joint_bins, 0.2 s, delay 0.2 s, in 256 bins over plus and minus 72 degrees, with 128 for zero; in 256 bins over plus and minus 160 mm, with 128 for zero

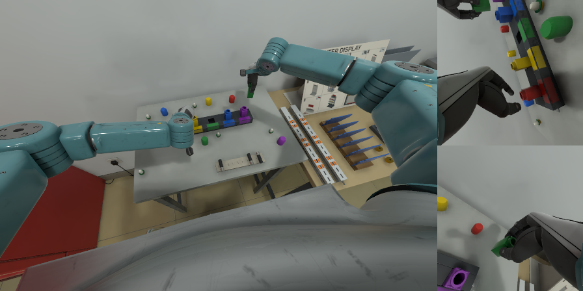R joints 79 45 -82 84 46 -63 60, 627 -293 116, 0 -2 -100, 98 -20 1, 21, tips 16 28 124, 21 65 125, 4 64 125. L joints 78 15 -103 99 6 -84 36, 551 55 98, 57 57 -59, -70 71 2, 13, tips 15 -27 124, 16 -65 125, 7 -44 65. Torso joints 313. Base. Camera 131 -17 551, 48 -12 -87, -25 -97 0

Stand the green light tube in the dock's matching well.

130 126 129 129 151 134 89 17 128 128 128 128 128 128 128 128 128 130 140 144 120 166 148 115 87 128 128 128 128 128 128 128 128 130 128 128 128 128
